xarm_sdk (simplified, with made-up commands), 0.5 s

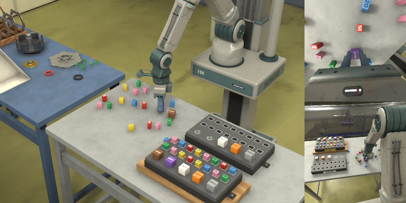R 512 -42 31, 0 1 -100, -85 -53 -1, 26. Camera 1736 888 1107, -64 -51 -57, -62 78 0
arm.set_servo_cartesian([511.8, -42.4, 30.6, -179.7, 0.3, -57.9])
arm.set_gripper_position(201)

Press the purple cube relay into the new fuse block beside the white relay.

arm.set_servo_cartesian([522.7, 2.9, 81.4, -179.6, 0.3, -31.8])
arm.set_gripper_position(0)
